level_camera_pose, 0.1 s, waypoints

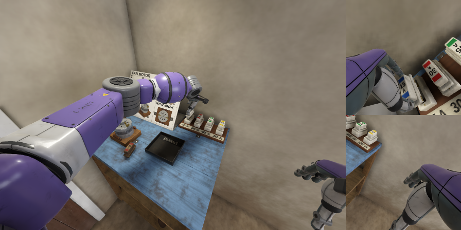R 312 303 113, 0 100 0, 52 0 85, 96, tips 15 -12 123, 21 106 124, 4 106 125, -13 107 122. L 106 371 588, -22 97 14, -51 0 -86, 33, tips 14 -13 124, 16 -78 125, 6 -45 63, -10 -43 56. Base. Head 31 35. Camera 1286, 0 57 82, 100 0 0
R578576278500600500552500585096t500500500i500500500m500500500r500500500 L527593397478597514449500414033t500500500i500500500m500500500r500500500 B500500500 E500500

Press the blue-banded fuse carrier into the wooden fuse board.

L526593397478597514449500414018t503473495i502526494 B500500501 E495504
